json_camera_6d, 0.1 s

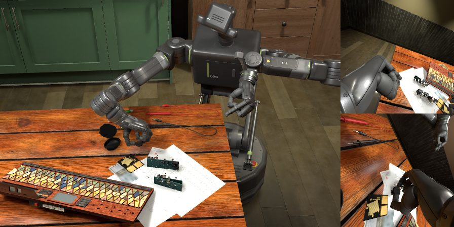R -113 117 1564, 11 92 38, 95 -20 22, 11, tips 18 28 107, 18 64 108, 6 44 67, -10 41 59, -21 40 54. L 205 0 1499, -71 70 7, -47 -55 70, 0, tips 21 -44 80, 17 -47 124, 6 -44 74, -10 -40 66, -22 -38 60. Camera 1142, -2 -78 -63
{"right": {"position": [-0.113, 0.117, 1.564], "rotation": [-0.279, -0.339, 0.898, 0.954, -0.203, 0.220], "gripper": 0.011, "thumb": [0.018, 0.028, 0.107], "index": [0.018, 0.064, 0.108], "middle": [0.006, 0.044, 0.067], "ring": [-0.010, 0.041, 0.059], "little": [-0.021, 0.040, 0.054]}, "left": {"position": [0.205, 0.000, 1.499], "rotation": [-0.523, -0.463, -0.715, -0.466, -0.548, 0.695], "gripper": 0.000, "thumb": [0.021, -0.044, 0.080], "index": [0.017, -0.047, 0.124], "middle": [0.006, -0.044, 0.074], "ring": [-0.010, -0.040, 0.066], "little": [-0.022, -0.038, 0.060]}}

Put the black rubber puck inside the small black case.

{"right": {"position": [-0.154, 0.103, 1.588], "rotation": [-0.360, -0.295, 0.885, 0.921, -0.263, 0.287], "gripper": 0.000, "thumb": [0.017, 0.030, 0.105], "index": [0.019, 0.059, 0.106], "middle": [0.006, 0.045, 0.066], "ring": [-0.010, 0.042, 0.059], "little": [-0.021, 0.040, 0.054]}, "left": {"position": [0.205, 0.000, 1.499], "rotation": [-0.523, -0.464, -0.715, -0.466, -0.547, 0.696], "gripper": 0.000, "thumb": [0.021, -0.044, 0.081], "index": [0.018, -0.048, 0.125], "middle": [0.006, -0.044, 0.074], "ring": [-0.010, -0.040, 0.066], "little": [-0.022, -0.038, 0.060]}}
